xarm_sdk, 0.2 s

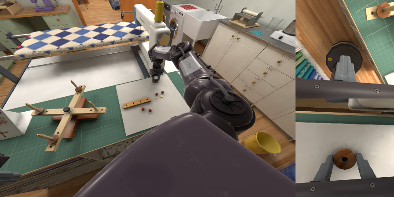R 533 -561 30, 0 0 -100, -31 -95 0, 47. L 385 264 263, 0 0 -100, 50 -86 0, 0. Base. Head -44 54. Camera 109 -52 656, 42 -41 -81, -69 -72 0
right.set_servo_cartesian([532.9, -560.7, 29.7, 179.8, 0.0, -17.9])
right.set_gripper_position(361)
left.set_servo_cartesian([384.6, 264.0, 263.0, -180.0, -0.2, 30.3])
left.set_gripper_position(0)
base.move(0.0, 0.0, 0.0)
head.move(-43.8, 54.1)

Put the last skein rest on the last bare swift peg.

right.set_servo_cartesian([534.3, -546.4, 48.2, 179.9, 0.1, -16.4])
right.set_gripper_position(286)
left.set_servo_cartesian([384.2, 264.1, 263.2, -180.0, -0.2, 30.3])
